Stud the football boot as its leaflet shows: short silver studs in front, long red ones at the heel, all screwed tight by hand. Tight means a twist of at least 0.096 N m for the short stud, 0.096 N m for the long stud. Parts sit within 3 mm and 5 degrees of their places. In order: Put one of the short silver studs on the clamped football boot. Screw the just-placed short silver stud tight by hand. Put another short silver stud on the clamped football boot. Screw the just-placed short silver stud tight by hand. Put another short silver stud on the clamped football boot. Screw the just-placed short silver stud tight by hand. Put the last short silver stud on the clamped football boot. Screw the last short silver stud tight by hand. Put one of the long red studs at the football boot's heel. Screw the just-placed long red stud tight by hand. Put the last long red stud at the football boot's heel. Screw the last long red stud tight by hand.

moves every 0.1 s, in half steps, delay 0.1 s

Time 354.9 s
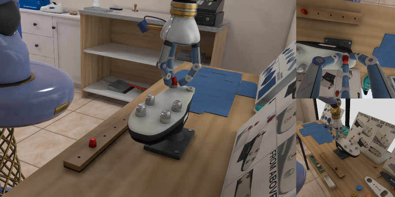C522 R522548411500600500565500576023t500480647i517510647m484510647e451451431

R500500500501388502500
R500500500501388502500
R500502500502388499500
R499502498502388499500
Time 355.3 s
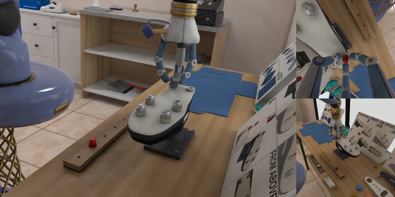C522 R522548411499600500487500599023t500480647i517510647m484510647e450451427

R499502498500388500500
R500502500500414500500
R500500500501458502500
hold
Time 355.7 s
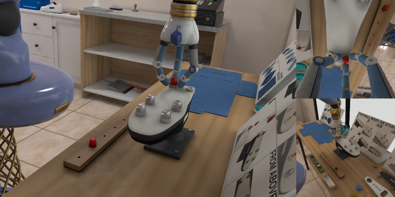C522 R522548411500600499422500563023t500480647i517510647m484510647e449451423

hold
Rt500503500i497499500m503498500
Rt500506500i495498500m505497500
hold
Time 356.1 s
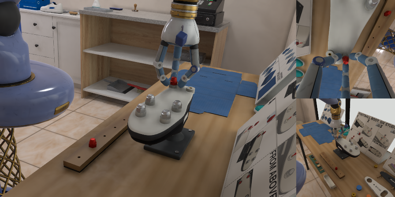C522 R522548411499600500419500558022t500481647i517509647m484509647e450452422

Rt500506500i495497500m505497500
Rt500501500i498498500m501500500
Rt500506497i493496496m508495496
Rt500512493i486492491m515491490
Rt500514492i484491489m517490488
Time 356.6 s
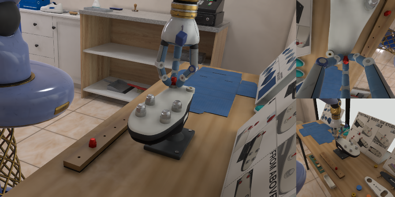C522 R522548411499600500419500559014t500486647i513507647m487507647e449452422

R500498500500508500500t500510494i487493492m514492491
R498498501499546498500t500510495m513492492
R498498501499588498500e502496522
R498498501500608500500t500511495i486493492
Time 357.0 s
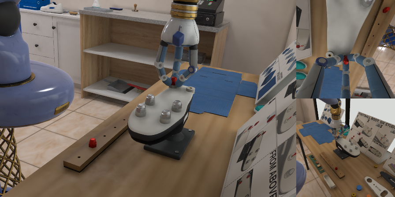C522 R522548411500600500428500570012t500487646i512507646m489507646e449451423

R500498500500612500500t500513494i484492491m515491491
R500498500498612501500t500515492i483491489m517490489
R500498503498612501500i482490489m518489488
R500498503498614501500
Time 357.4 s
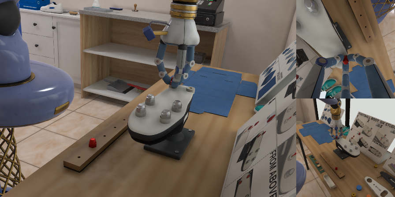C522 R522548411500600500502500600011t500487646i512507646m489507646e450451427

R498498501499612498500i482491489m516489489
R498498501499612498500e503502526
R498498501500612500500
R498498501498612501500
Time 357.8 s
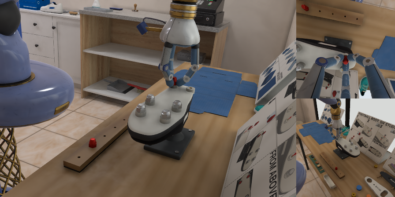C522 R522548411500600500576500565011t500486646i512507646m489507646e451451432

R498498501498612501500
R500498500500612500500
R500498500500612500500
R498498501500612500500
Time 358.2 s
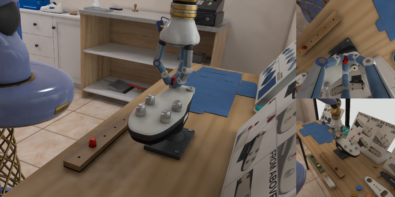C522 R522548411500600500599500488011t500486646i512507646m489507646e452452436

R500498503498612501500e508506529
R501498502498612501500
R500498500497610500500
R500498500499612498500
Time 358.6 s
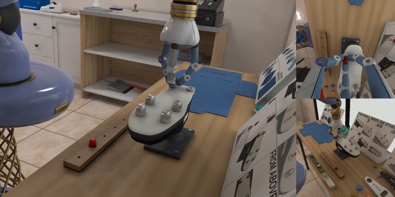C522 R522548411499600500557500418011t500486646i511507646m489507646e454454442

R500498500499612498500
R500498500500612500500
R500498500498612501500e512516534
R500498500498612501500
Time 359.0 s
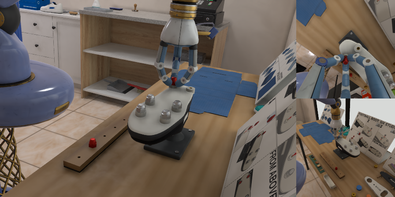C522 R522549411500600500477500403011t500486646i512507646m489507646e456455447

R501498502497610500500
R500498500499598498500
R500498500500580500500
R500498500500566500500
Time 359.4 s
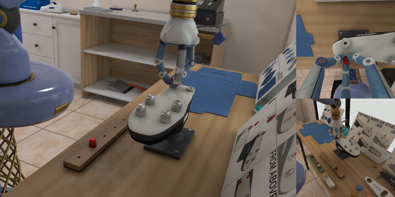C522 R522549411500600500415500448011t500487646i512507646m489507646e458459453

R500498500500556500500
R500498500498548501500
R500498500498542501500t500513493i485493491m513489491
R500498500500538500500t500511495i487496494m510489494
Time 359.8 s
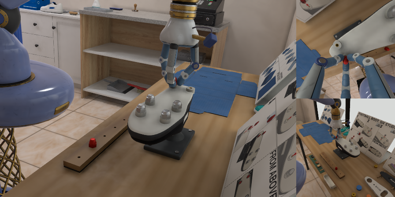C522 R522549411500600500401500489011t500487646i512506646m489508646e459461456

R500498500500534500500t500512494i484495492m511487492e506510513
R500498500500530500500t500514493i482494491m513486491
R500498500500528500500t500515492i480493489m515485489
R499498498500528500500i479494488m514485489
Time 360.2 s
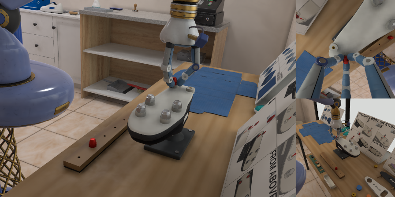C522 R522549411500600500401500515012t500486646i514505646m490508646e460463459

R499498498500528500500m513484489
R499498498500528500500
R499498498500526500500
R500498500500522500500
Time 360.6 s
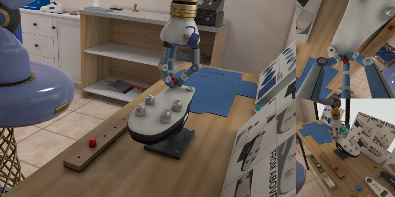C522 R522549411500600500406500535012t500486646i514505646m490508646e461464460

R500498500500518500500i478496488m513483489
R499498498500512500500
Ri477497488m511481489
hold
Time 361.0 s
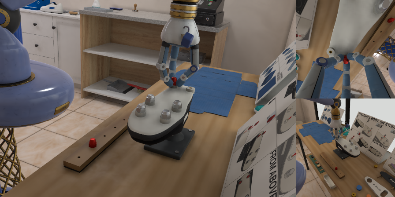C522 R522549411500600500411500546012t500486646i514504646m491509646e462465461

hold
Rt500508496i489497495m507492495
Rt500501500i499500500m501500500
Rt500499500i501501500m499500500
Rt500499500i501501500m498500500
Rt500498499i501502499m498500499
Rt500498499i502502499m498500499
Rt500495499i503504500m494501500
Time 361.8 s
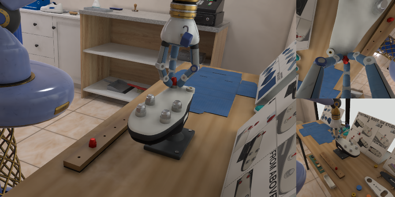C522 R522548411500600500412500547017t500483647i516505646m489511646e462465461

Rt500496500i502504501m494501501
Rm495500501
hold
R500494500500474500500i500501500
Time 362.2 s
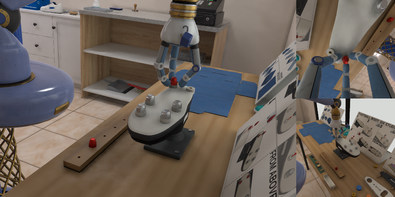C522 R522548411500600500412500547026t500479646i518509646m483511647e462465461

R500486500500426500500
R496472498500392500500
R489456493500384500500e469462468
R476458483502382499500e461460464
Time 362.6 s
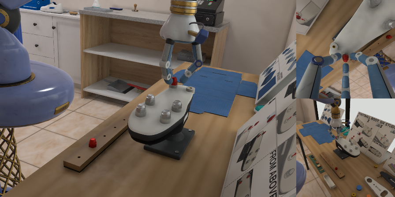C522 R522545411500600500400500502026t500479646i518510647m482511647e459460457

R457474473502382499500
R446488464500382500500
R443496464501382502500
R442500462501380502500
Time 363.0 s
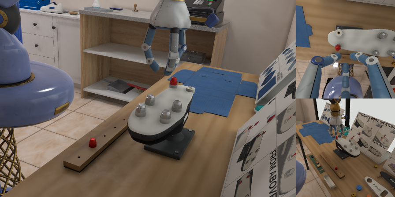C522 R514539405501600500434500425026t500479646i518510647m482511647e449451448

R442500462501380502500
R442498462500382500500
R442498462500382500500
R442498462501382502500
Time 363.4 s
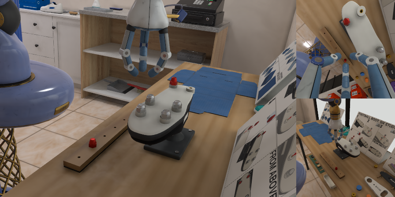C522 R501539397501600500517500402026t500479646i518510647m482511647e438445438

R442500462501382502500
R443504464501380502500
R443508464501382502500
R448520467501382502500
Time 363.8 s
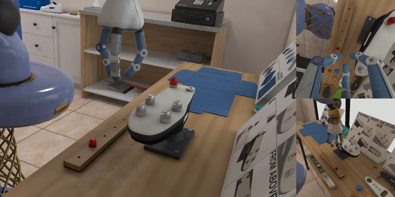C522 R488540389500600500587500451026t500479646i518510647m482511647e429441432

R457538473500382500500
R472552481500380500500e517504492
R484562490500380500500e532508492
R493566498500382500500
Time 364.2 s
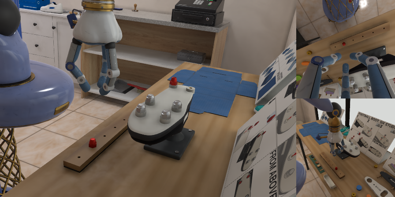C522 R479547383500600500593500537026t500479646i518510647m482511647e428441429

R497568500500382500500
R499566498500382500500
R500562500502382499500
R500550500502408499500
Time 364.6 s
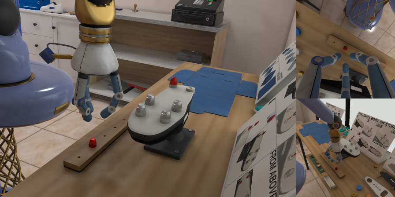C522 R478562383499600500530500595026t500479646i518510647m482511647e436444425

R500534500499454498500
R498520501499488498500
hold
hold
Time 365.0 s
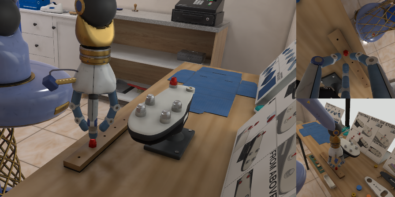C522 R478570383500600500488500599026t500479646i518510647m482511647e440447420

hold
R499514498
R496528495
R496530495
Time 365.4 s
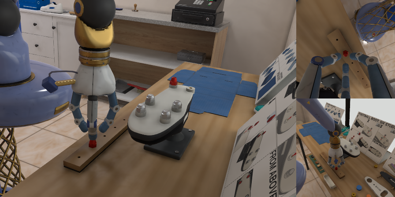C522 R478572383500600500489500599026t500479646i518510647m482511647e441447420

R499526498
R500520500
R500514500
hold
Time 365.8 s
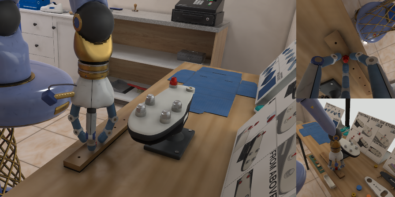C522 R478578382500600500489500599026t500479646i518510647m482511647e444449417

hold
hold
Rt500505500i496498500m504498500
hold
Rt500505500i496498500
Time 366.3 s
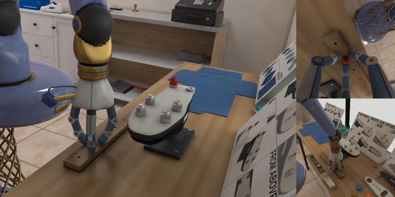C522 R478578382500600500489500599025t500480647i518510647m482510647e444450417

Rt500505500i496498500m504498500
Rt500505500i496498500m504498500
Rt500505500i496498500m504498500
Rt500501499i498499499m502499499
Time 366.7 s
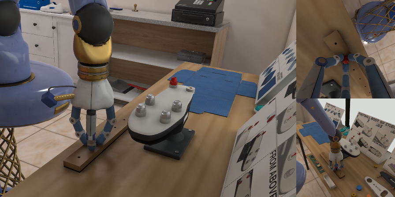C522 R478578382500600500489500599015t500486647i513508647m486508647e444450417

Rt500504497i493496496m506496496
R500498500t500505497m507496496
R500488500
R500470500500492500500
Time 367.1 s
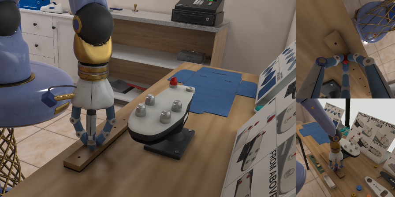C522 R478578382500600500489500599013t500487646i512507646m487507646e444450417

R500450500500478500500
R500432500500468500500
R500418500500464500500
R500410500501462502500
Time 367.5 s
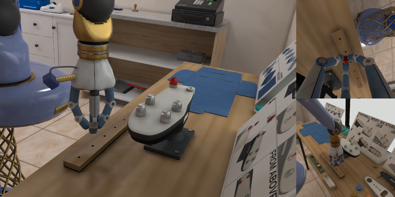C522 R478566382500600499472501596013t500487646i512507646m487507646e437445420

R500408500501462502500
R507410502501464502500
R518412506501464502500
R535428515501464502500
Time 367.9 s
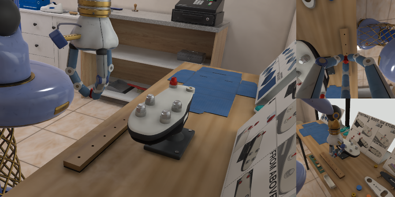C522 R479546383500600499447501584013t500487646i512507646m487507646e425441425

R560450526501464502500
R578474533502462499500
R584492535502462499500
R584500538500464500500
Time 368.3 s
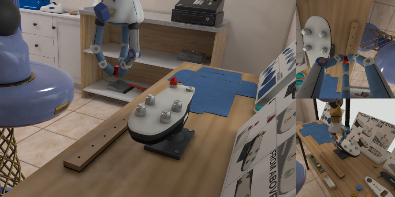C522 R492536388500600500425500566013t500487646i512507646m487507646e426441426

R584502538500464500500e551520487
R585502539502464499500e546522471
R584504535502464499500e546526458
R584504535500464497500e546530452
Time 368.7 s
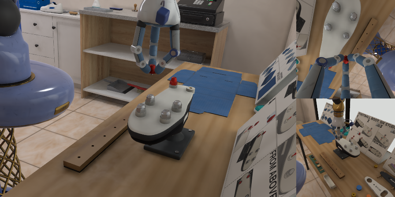C522 R510537397499600500410499544013t500487646i512507646m487507646e437445423

R584502538500464497500e549536453
R577502536502464499500e548542448
R567506529502464499500e543548442
R548508518500472497500e531540452
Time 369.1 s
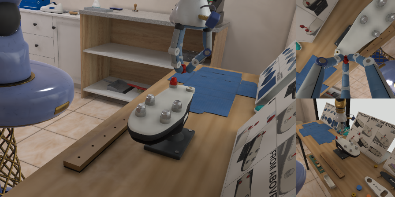C522 R527537405499600500402499518013t500487646i512507646m487507646e448453412

R525510508
R509510505
hold
hold
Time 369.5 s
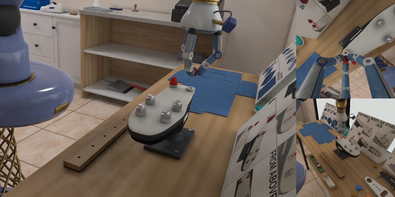C522 R532539406500600500400500509013t500487646i512507646m487507646e453459406

hold
R498514501
R498530501
R498532501
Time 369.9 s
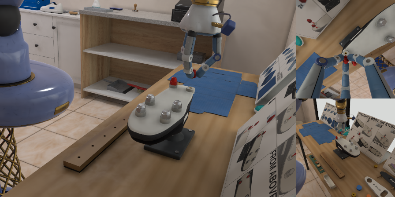C522 R532542407500600500400500509013t500487646i512507646m487507646e453459406

R498524501
R500516500
R499510498
hold
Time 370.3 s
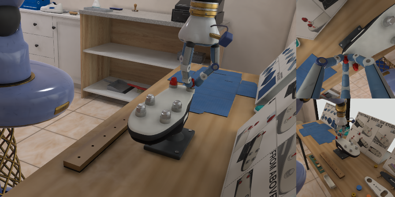C522 R532546407500600500400500509013t500487646i512507646m487507646e454460405

R497502500
R498502501
R501500502
R503500500
R500500497500502500500
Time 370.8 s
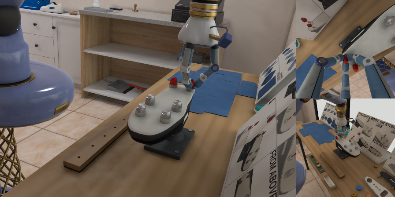C522 R532547407500600500400500509012t500486646i513507646m488507646e454460405

R499500498500514500500
R500502500500534500500
R498502501500568500500
R498500501500596500500
